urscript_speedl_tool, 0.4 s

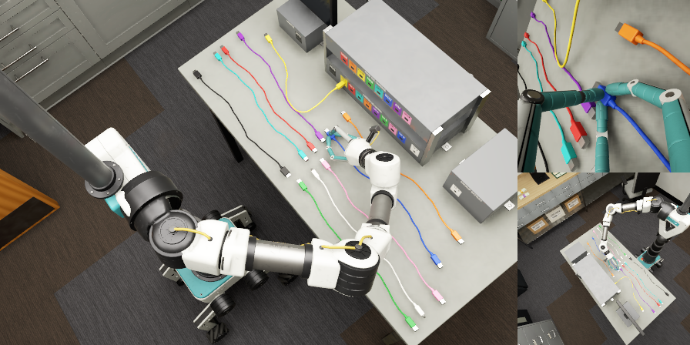R 16 1414 681, -46 59 67, 33 81 -49, 7, tips 0 -6 196, 11 3 199, -11 4 198. Base. Camera 1428, -14 92 37, 99 15 0

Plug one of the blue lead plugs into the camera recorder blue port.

speedl(in_tool([0.002, -0.028, -0.024, 0.00, 0.07, 0.05]), a=5)
rq_move(232)
set_thumb([0.000, -0.003, 0.002])
set_index([-0.004, -0.002, -0.002])
set_middle([0.003, -0.001, 0.001])
set_base([0.000, 0.000, 0.000])
